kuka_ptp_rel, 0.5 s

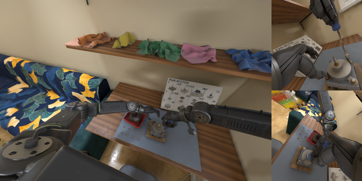R joints 94 45 -118 118 88 -34 -6, 402 -74 244, -8 -5 -100, 24 97 -7, 20, tips 13 22 104, 21 53 106, 5 56 105, -9 36 47, -18 35 43. L joints 45 38 -79 89 117 -18 -51, 476 7 153, -2 -52 -85, -52 73 -43, 49, tips 13 -8 104, 20 -70 106, 5 -70 105, -8 -34 55, -18 -33 50. Torso joints 843. Base. Camera 129 27 755, 66 23 -71, 33 -94 0

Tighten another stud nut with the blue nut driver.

R: PTP_REL {A1 -16.78, A2 -1.62, A3 16.21, A4 11.02, A5 -38.66, A6 -37.17, A7 68.15}
R: GRIP(5.3)
L: PTP_REL {A1 0.43, A2 0.27, A3 -0.42, A4 0.43, A5 0.03, A6 0.25, A7 0.37}
L: GRIP(49.6)
SET_torso({t1 -1.9})
